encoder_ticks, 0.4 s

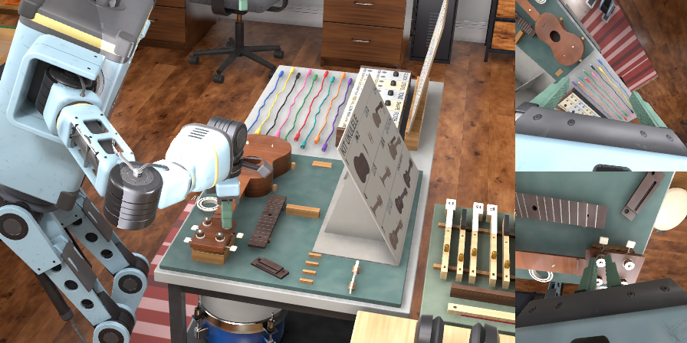R joints 91 60 -81 128 -105 89 58, 380 -253 884, 0 0 -100, 15 -99 0, 16. L joints 151 58 -90 115 123 -110 87, 365 282 1211, 0 0 -100, -42 91 0, 110. Torso joints 439. Base. Camera 494 -1782 1878, -3 87 -49, 100 4 1
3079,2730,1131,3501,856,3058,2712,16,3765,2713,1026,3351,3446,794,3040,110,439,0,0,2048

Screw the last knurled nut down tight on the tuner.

3051,2728,1167,3503,847,3074,3335,0,3769,2712,1029,3347,3449,791,3040,110,437,0,0,2048
